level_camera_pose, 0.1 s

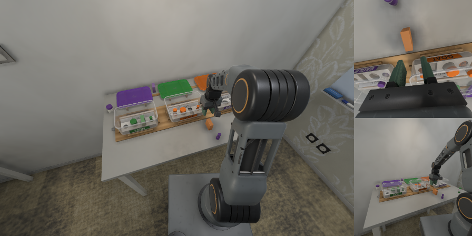R 169 544 472, 0 100 0, -96 0 -29, 36. Base. Head -2 52. Camera 642, 0 79 61, 100 0 0
R542636368500600500404500471036 B500500500 E500500

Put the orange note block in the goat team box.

R546640361500600500404500472036 E499500
